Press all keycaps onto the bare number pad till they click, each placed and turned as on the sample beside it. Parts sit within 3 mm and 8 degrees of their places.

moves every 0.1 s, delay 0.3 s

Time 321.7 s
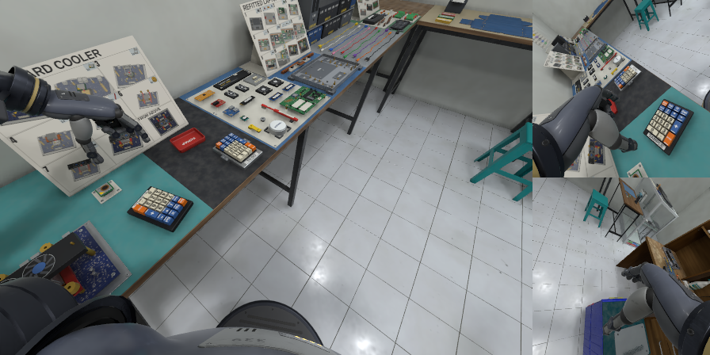C551 R676580221500600500592500538096t515488623i521606624m504606625r487607622l472604602e595546157 L423574335500600500424500435057t515502624i515404626m506457574r490459566l479461559e364553259

hold
hold
hold
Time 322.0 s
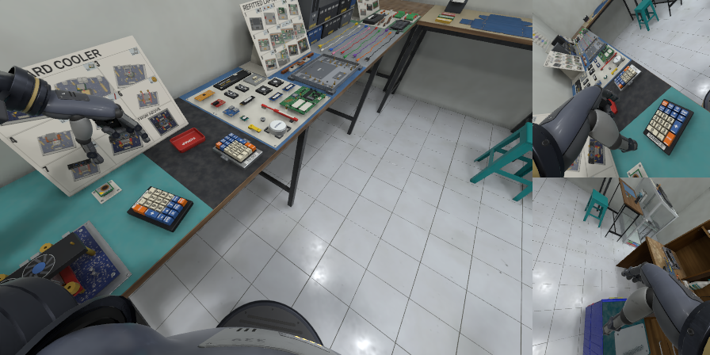C551 R676580221500600500592500538096t515488623i521606624m504606625r487607622l472604602e595546157 L423574335500600500424500435057t515502624i515404626m506457574r490459566l479461559e364553259

done
